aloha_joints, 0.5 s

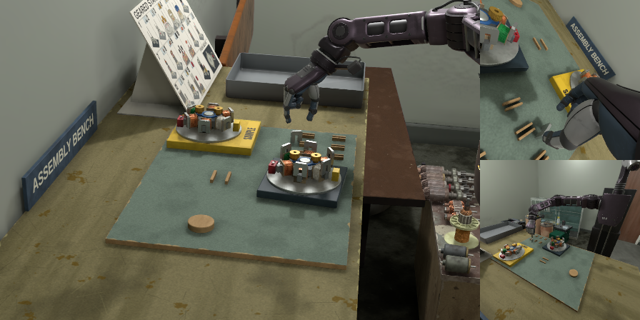R joints 67 82 -80 75 119 -50 -52, 462 -474 75, 1 -1 -100, 86 50 0, 22, tips 13 15 105, 13 64 106, 5 37 62, -9 34 55, -18 33 50. Torso joints 673. Base. Camera 245 1136 734, 19 -88 -43, -97 -22 3
[1.176, 1.440, -1.400, 1.301, 2.084, -0.866, -0.914, 0.28, 0.013, 0.015, 0.105, 0.013, 0.064, 0.106, 0.005, 0.037, 0.062, -0.009, 0.034, 0.055, -0.018, 0.033, 0.050, 0.673, 0.000, 0.000, 0.000]

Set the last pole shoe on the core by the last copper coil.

[1.140, 1.413, -1.413, 1.245, 2.073, -0.787, -0.834, 0.28, 0.013, 0.015, 0.105, 0.013, 0.064, 0.106, 0.005, 0.037, 0.062, -0.009, 0.034, 0.054, -0.018, 0.033, 0.050, 0.673, 0.000, 0.000, 0.000]
